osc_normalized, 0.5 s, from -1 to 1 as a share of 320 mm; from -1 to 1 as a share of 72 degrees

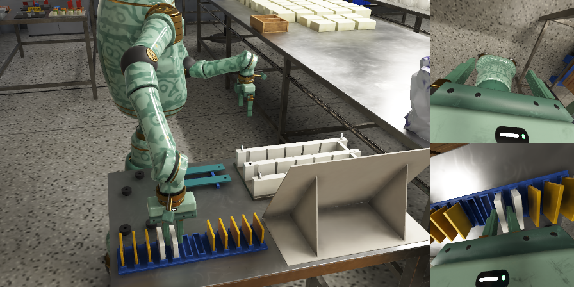R -19 -766 849, 0 0 -100, -100 0 0, 20. L 411 13 836, 0 0 -100, 0 -100 0, 110. Base. Camera -110 -1563 1545, 21 86 -47, 97 -24 1

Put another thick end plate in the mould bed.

[-0.003, 0.000, 0.000, 0.000, 0.000, 0.000, 1.00, 0.000, 0.000, 0.000, 0.000, 0.000, 0.000, -1.00, 0.000, 0.000, 0.000]
